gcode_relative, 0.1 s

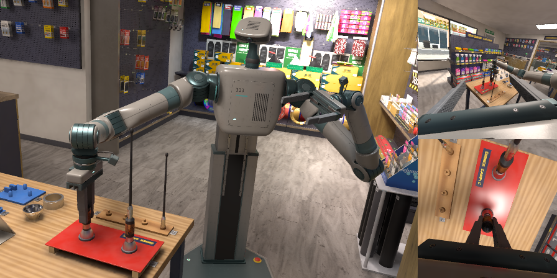R 640 -596 106, 0 0 -100, 96 -29 0, 26. L 480 75 443, 37 -92 -12, -87 -39 30, 128. Base. Camera 1639 -367 695, -95 12 -30, 10 99 8

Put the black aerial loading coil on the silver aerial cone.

T1 G91 G1 X0.0 Y0.0 Z0.0 A0.0 B0.0 C-12.0 S16.2
